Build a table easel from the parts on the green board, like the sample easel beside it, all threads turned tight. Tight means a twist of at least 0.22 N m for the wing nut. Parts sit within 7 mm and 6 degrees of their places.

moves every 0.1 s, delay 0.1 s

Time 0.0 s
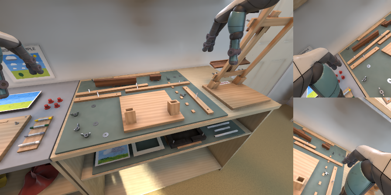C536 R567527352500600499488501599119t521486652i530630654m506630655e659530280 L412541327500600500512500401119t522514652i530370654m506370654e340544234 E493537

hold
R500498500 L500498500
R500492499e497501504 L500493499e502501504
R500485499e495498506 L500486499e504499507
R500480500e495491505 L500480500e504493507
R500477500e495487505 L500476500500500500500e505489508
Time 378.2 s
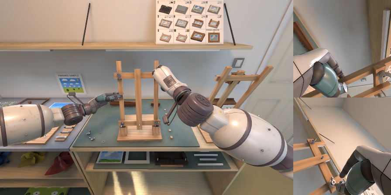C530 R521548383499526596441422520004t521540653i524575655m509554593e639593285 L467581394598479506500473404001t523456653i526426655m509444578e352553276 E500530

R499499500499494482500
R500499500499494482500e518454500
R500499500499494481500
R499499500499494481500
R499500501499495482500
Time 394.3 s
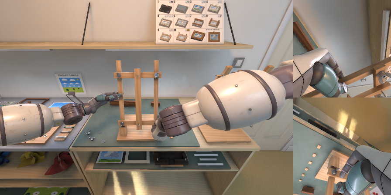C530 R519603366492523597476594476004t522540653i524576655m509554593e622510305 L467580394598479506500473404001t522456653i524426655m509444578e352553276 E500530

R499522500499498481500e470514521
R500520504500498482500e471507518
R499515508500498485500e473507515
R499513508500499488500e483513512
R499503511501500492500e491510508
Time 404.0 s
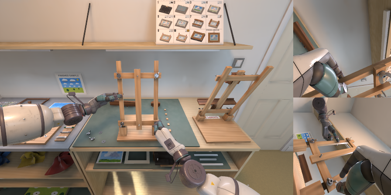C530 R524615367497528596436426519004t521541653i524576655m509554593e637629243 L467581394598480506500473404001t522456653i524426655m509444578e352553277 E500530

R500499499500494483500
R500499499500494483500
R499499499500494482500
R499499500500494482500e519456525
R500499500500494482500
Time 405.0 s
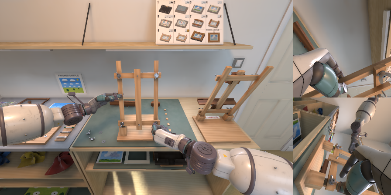C530 R523613366494527596401484498004t521541653i524576655m509554593e655585268 L467581394598479506500473404001t522456653i524426655m509444578e352553277 E500530

R500500500500495482500
R499500500500495482500
R498500500500495483500
R499500500500495483500e495460521
R499500500500495482500
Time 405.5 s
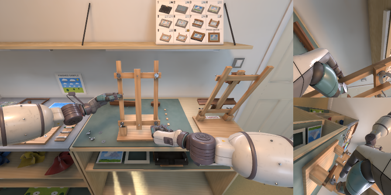C530 R522613366494527596401513490004t521541653i524576655m509554593e655569276 L467581394598479506500473404001t522456653i524426655m509444578e352553276 E500530

R499500500500495482500
R498501499500495482500
R499500500500495482500
R499500500500495482500
R499501500500495482500
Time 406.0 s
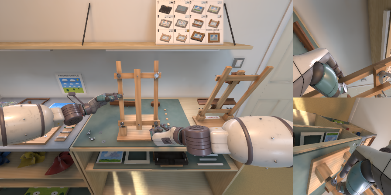C530 R521613365493527596413545481004t521541653i524576655m509554593e650551287 L467581394598479506500473404001t522456653i524426655m509444578e352553277 E500530

R499501500501496482500
R498501501501496482500e479466521
R498501501501496482500
R498500501501496482500
R498501500500496482500
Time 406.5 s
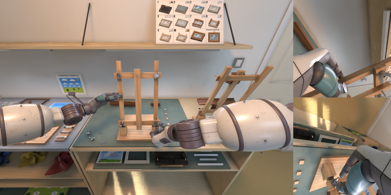C530 R521613366493526596434571476004t521541653i524576655m509554593e640534297 L467581394598479506500473404001t522456653i524426655m509444578e352553276 E500530

R498501500500496482500
R498501501501496481500
R499502502501496481500
R498502502501497482500
R497502502502497482500e474493517
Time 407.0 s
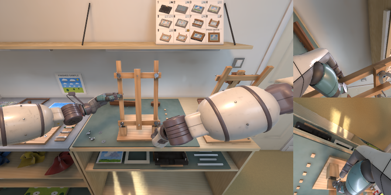C530 R520614366494527596464589473004t521541653i524576655m509554593e626520306 L467581394598479506500473404001t522456653i524426655m509444578e352553276 E500530

R497503502501496482500
R498504503501496482500
R498502505501497483500e471494514
R497502506501498484500e480506513
R498502505501498488500e485507510
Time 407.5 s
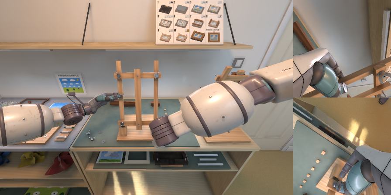C530 R519616367495526597497597474004t521541653i524576655m509554593e612515313 L467581394598479506500473404001t522456653i524426655m509444578e352553277 E500530

R500503504501498491500e487502507
R500500504501499495500
hold
hold
hold
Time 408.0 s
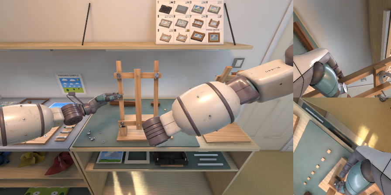C530 R518616369496525597511596475004t521541653i524576655m509554593e607517316 L467581394598479506500473404001t522456653i524426655m509444578e352553276 E500530

R498502504
R496503509500501500500
R496504513
R498504515
R500503510
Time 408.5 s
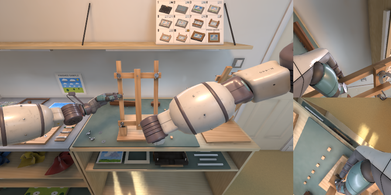C530 R517618373497525597511596475004t521541653i524576655m509554593e605518317 L467581394598480506500473404001t522456653i524426655m509444578e352553276 E500530

hold
hold
hold
hold
R500501500499503511500
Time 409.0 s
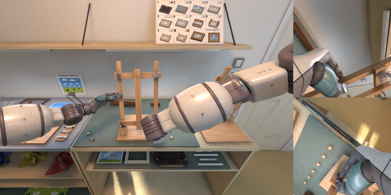C530 R517618375497525597511596475004t521541653i524576655m509554593e605518318 L467581394598480506500473404001t522456653i524426655m509444578e352553277 E500530

R500500500499506523500
R501500500499507529500
R502499500499507529500
R501499500500507529500t501500500e542530478
R500499500500507529500
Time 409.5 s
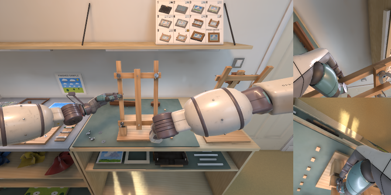C530 R517618375498526597468591475005t520540653i524576655m509554593e620529311 L467581394598480506500473404001t522456653i524426655m509444578e352553277 E500530

R500500500500506529500
R501500500500506530500t503500500
R501500500500506530500
R501500500500507529500
R501500500500507529500i499499501
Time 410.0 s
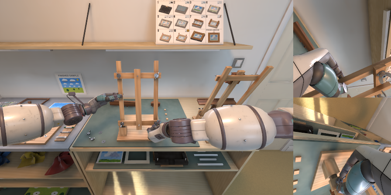C530 R518618376497526597424562481006t520539653i524576655m509555593e639549299 L467581394598480506500473404001t522456653i524426655m509444578e352553277 E500530

R501500500500507529500t504501500
R501500500500506526500
R501500500501505523500t505502500
R500501500501504518500
R501501500501503514500i500499499
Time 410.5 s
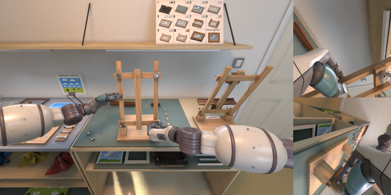C530 R518618375497527596403522491006t519539653i523576656m509555593e648572285 L467581394598480506500473404001t522456653i524426655m509444578e352553277 E500530

Rt506503500
hold
R500500500501500501500t507503499
Ri499499499
Rt508503499
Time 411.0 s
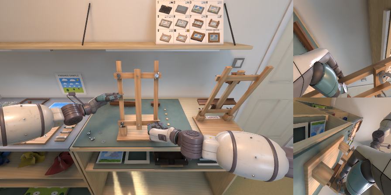C530 R519618375497525597401513493006t520540653i524577655m509555593e649580280 L467581394598480506500473404001t522456653i524426655m509444578e352553277 E500530

R500500500500501502500
R500500500500503509500i500498499
R500500499499506516500
R500500499500506519500e497541478
R500500499500506520500t507504500
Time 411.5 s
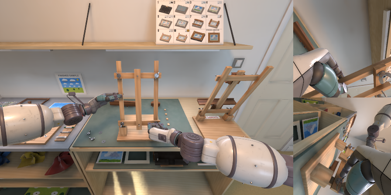C530 R519618375498526596400495500006t521539653i524576654m509555593e648590275 L467581394598480506500473404001t522456653i524426655m509444578e352553277 E500530

R500501499501505521500
R500501499501505521500t508504500
R500501499501506521500i499498500
R500500500501506521500t509505499
R499500500501506522500i499497500
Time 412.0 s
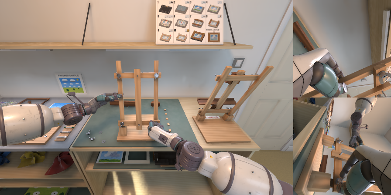C530 R519618375498526596407464508006t520539654i524577655m509555593e644610263 L467581394598480506500473404001t522456653i524426655m509444578e352553276 E500530

R500500500501506521500t510505499
R500500500501505519500
R500500500501505516500t511506499
R500499500501504513500
R500499500501503511500t512507499
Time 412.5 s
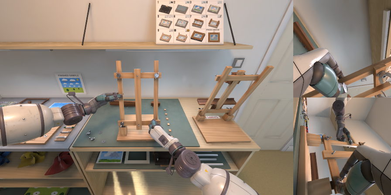C530 R520619375498526596424437516006t519539653i524576655m509555593e629634246 L467581394598480506500473404001t522456653i524426655m509444578e352553276 E500530

hold
Rt513508498i499497499
R500499501500501502500t514508498
R500499500500501502500
Rt514508498
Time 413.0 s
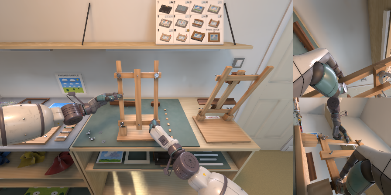C530 R520619375498526597428432517006t519539653i524576655m509555593e623641241 L467581394598480506500473404001t522456653i524426655m509444578e352553276 E500530

R500499500500500500500t514509498
R499499500500498491500t515509498e524475520
R499499500501495481500e541454535
R500500500500493475500t514510497e541446538
R500501500499493474500e534446536
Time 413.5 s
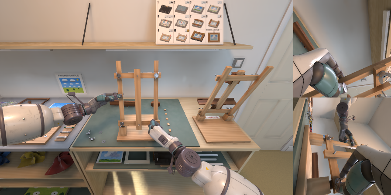C530 R519618375499525597416448512005t524539653i524575655m509555593e632630249 L467581394598480506500473404001t522456653i524426655m509444578e352553276 E500530

R499501500499493474500t509509498e528446536
R499501499499493476500t506508498e521451532
R500501495498496485500t503507498
R499499492498498495500t501505499e505491502
R499498490t499504499i499499499e502502495
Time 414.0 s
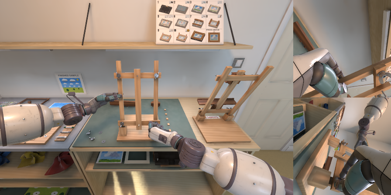C530 R520618374499525597401484503001t529543653i524574655m509555593e645606265 L467581394598479506500473404001t522456653i524426655m509444578e352553276 E500530

R499496490t498503499i499501500e502502495
R499493492t497502500i500502501e503498498
R500489495t495497501e503494501
R500487496t494495501i500501500e504492503
R500488496t496495501
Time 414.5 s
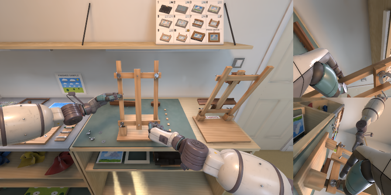C530 R519614370498526597401483503000t525545653i524576655m509555593e646605264 L467581394598480506500473404001t521456653i524426655m509444578e352553276 E500530

R500492498t497496501
Rt499498500
R500500500
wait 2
L500500501
L500501502
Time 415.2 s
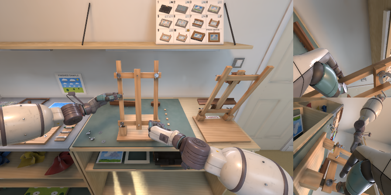C530 R519611369498526597402483503005t522540653i524576655m509555593e647603265 L467581394598480506500473404001t521456653i524426655m509444578e352553276 E500530

R500500500
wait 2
Lt499488496i502512496
Lt500501500i500501500
Li500499500
hold
L500500500t500500499i500499500
Li500499500
Lt499504500i499495500m500500501
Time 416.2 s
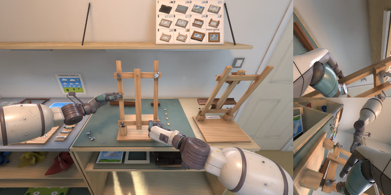C530 R519611369498526597402483503005t522540653i524576655m509555593e647603265 L467581394598480506500473404005t522459653i524424655m509444578e353553277 E500530

Lt500510500i499490499m500500502
Lt500513500i499488500m500502509
Lt500511500i499490500m500501506
Li499495500m500502509
Lm500500507
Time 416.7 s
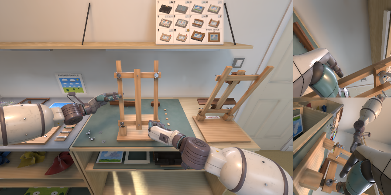C530 R519611369498526597402483503005t522540653i524576655m509555593e647603264 L467581394598480506500473404022t522471653i523412655m509446585e353553277 E500530

Lm500500506
hold
Lm500499502
hold
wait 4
L494501500
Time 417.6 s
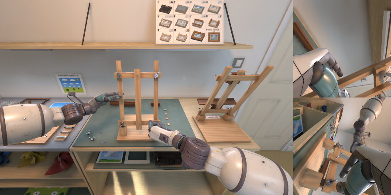C530 R519611369498526597402483503005t522540653i524576655m509555593e647603264 L467581394598480506500473404026t521474653i522410654m509445593e352553277 E500530

L484503499
L476505499
L474506498
L480504499
hold
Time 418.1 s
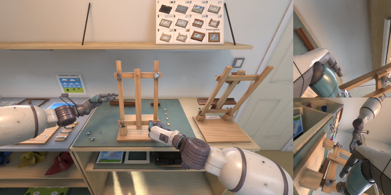C530 R519611369498526597402483503005t522540653i524576655m509555593e647603265 L457583394598479506500473404026t521474653i522410654m509445593e350551274 E500530

L499500500
hold
hold
Rt499498501i500503501m500500501
Rt499487503i500516503m499500513
Rt499469503i502534503m498518542
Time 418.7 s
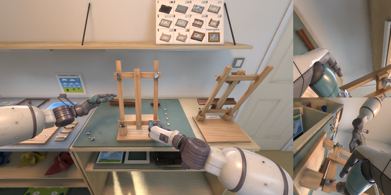C530 R519611369498526597402483503007t521539654i524577655m509554594e647603265 L456583393598479506500473404026t521474653i522410654m509445593e350551273 E500530

Rt500457500i506542500m499545556 L500500500
Rt501459496i506538495m501571545
Ri508522495m502551520
Rm502531503
Rm501514500
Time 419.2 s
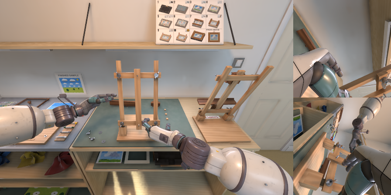C530 R519611369498526597402483503109t521491653i530624655m508616655e647603265 L456583393598480506500473404026t521474653i522410654m509445593e350551273 E500530

hold
R502500498t500506501i501502499m500495500 L499500500499499500500
R510498491t500510501i501498499m500489499 L497502497495497500500
R520497486t500512501i500495499m500489500 L495504494491496500500
R534499486500502499500t499511500i500493499m500492500 L494504491487494500500
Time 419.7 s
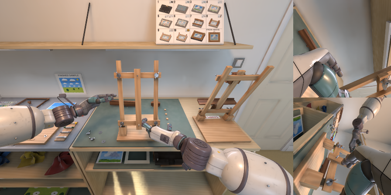C530 R521611368498526597402483503110t522492653i534623656m509622654e649603262 L455584393598480508502470405026t521474653i522410654m509445593e349550271 E500530

R544501490499504498500t499511500i500492499m500491500 L493504490485492500500
R548503495499507496500t500505500i500491500m500490500 L492505490483492500500
R547504500498510495500t500505500i500496500m500495500 L492505491483492499500
R547505504497511495500t500504500i500495500m500496500e517476484 L493504492483492497500
R547505506497511495500i500499500 L493505492483492497500
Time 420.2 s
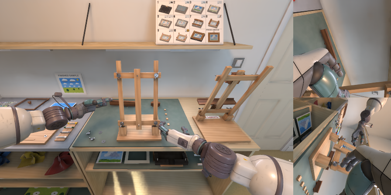C530 R543612364509527596401488512084t521505653i533611655m509609654e661593249 L451586389595483526513445417026t521474653i522410654m509445593e344547263 E500530

R546505509497512494500t501513500i500493500m500493499 L494504492484492496500
R543505510496513495500t500501500i500498500m500499500 L495503492484492496500
R534504510496511496500t500505500i500496500m500498500 L495504492484492495500e495509487
R522503509497507497500t500494500i500501500m500503501 L495502493485492495500e496508489
R510502505499504498500t500496500 L495504493484492494500e497503492
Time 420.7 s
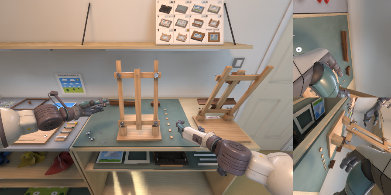C530 R567614368530532590405498532073t522513653i533606655m509605654e666583243 L447588386588487545519422441026t521474653i522410654m509445593e341549255 E500530

Rm500502500 L496502494485492493500e498498495
L496502494485492493500
R500500500 L497502494485492493500
L497502495485492492500
L497502495485492492500
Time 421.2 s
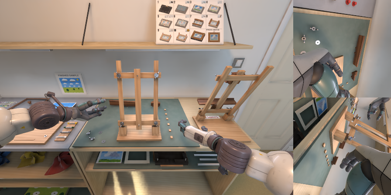C530 R570615369534532589407500536077t521509653i533607655m509607654e667583244 L445590383579492561515406468026t521474653i522410654m509445593e339549251 E500530

L497502495486492492500
L497502495486492491500
L497502495486491490500
L496501495486491490500
L496502496487492491500
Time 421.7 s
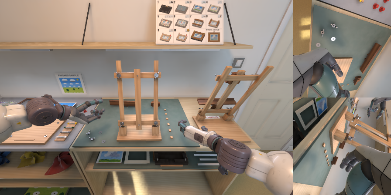C530 R570615369534532589407500536077t521509653i533607655m509607654e667583244 L442592381567497574501400496026t521474653i522410654m509445593e339548250 E500530

L497502496487492490500
L497502496487491490500
L497502496488491490500e500495500
L497502496488491489500
L497502496488490489500
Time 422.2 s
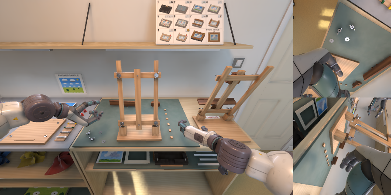C530 R570614369534532589407500536077t521509653i533607655m509607654e667583244 L440593378553506585479404520026t521474653i522410654m509445593e339547250 E500530

L497503496488490489500
L497503496489490489500
L497503496489490489500
L497503496489490489500
L497503496490490489500
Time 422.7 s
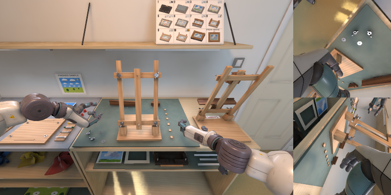C530 R570614369534532589407500536077t521509653i533607655m509607654e667583244 L438595377539515591458415532026t521474653i522410654m509445593e338547249 E500530

L497503496490489489500
L497503496490489489500
L497503496491489489500
L496504497491488489500
L496504497491487489500
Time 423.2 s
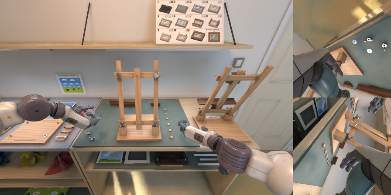C530 R570614369534532589407500536077t521509653i533607655m509607654e667583244 L435597375524525594435433535026t521474653i522410654m509445593e338547247 E500530

L496505496492487489500
L496506496493487489500
L495507496493487489500
L495507497493487490500
L495508497493486490500
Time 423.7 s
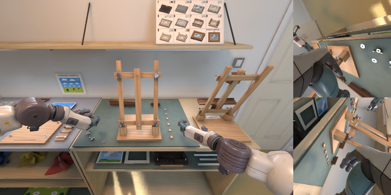C530 R570614369534532589407500536077t521509653i533607655m509607654e667583244 L432600373508536593415453526026t521474653i522410654m509445593e337548244 E500530

L495509496494485490500e499500496
L493511495494485490500e499500495
L492510494495485491500
L491512493495486492500
L490511493496487493500
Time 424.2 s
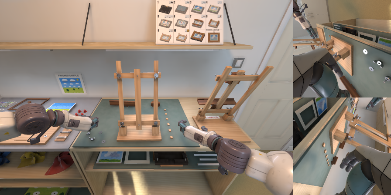C530 R570615369534532589407500536077t521509653i533607655m509607654e666583244 L428606371491547588404471505026t521474653i522410654m509445593e336549242 E500530

L491509493498491495500
L493508494499494498500
L496504496
hold
hold
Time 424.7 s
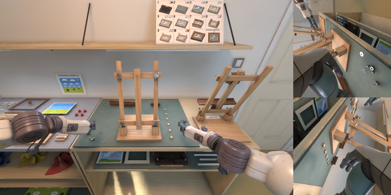C530 R570615369534532589407500536078t521509653i533607655m509607654e667583244 L424611367481552584403478492026t521474653i522410654m509445593e336551239 E500530

L500500501
B505500501
B516502502
B531504503
L499504505499500499500 B545506505
